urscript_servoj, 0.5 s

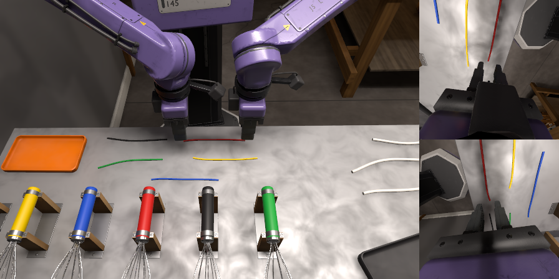R joints 128 21 49 104 102 73 -44, 471 -81 44, 0 0 -100, 100 -9 0, 26. L joints 113 26 65 97 -45 -88 -11, 494 72 44, 0 0 -100, -98 18 0, 26. Torso joints 679. Camera 903 -62 579, -59 6 -80, 15 99 -3
servoj([2.2274, 0.3751, 0.8529, 1.8092, 1.7793, 1.2687, -0.7703]) # right
rq_move(183) # right
servoj([1.9686, 0.4535, 1.1271, 1.6943, -0.7872, -1.5294, -0.1900]) # left
rq_move(184) # left
set_torso([0.679])

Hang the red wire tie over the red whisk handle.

servoj([2.1779, 0.3597, 0.8367, 1.7990, 1.7576, 1.2199, -0.7175]) # right
rq_move(208) # right
servoj([1.9295, 0.4477, 1.1047, 1.6904, -0.8412, -1.4797, -0.2043]) # left
rq_move(211) # left
